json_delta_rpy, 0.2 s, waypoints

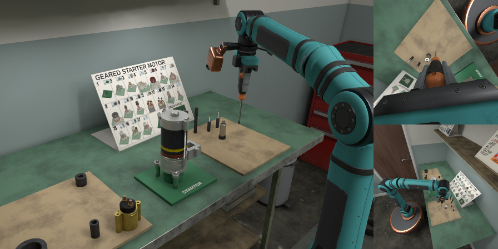R 526 -330 250, 1 -1 -100, -76 65 -1, 31. Base. Camera 8 739 654, 52 -73 -44, -80 -59 4

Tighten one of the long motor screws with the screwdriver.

{"arm": {"position": {"x": 15.2, "y": 53.9, "z": 27.7}, "rotation": {"roll": 0.5, "pitch": -0.2, "yaw": 13.0}, "grip": 0.20}, "base": {"forward": 0.0, "left": -0.2, "turn_left": 0.0}}
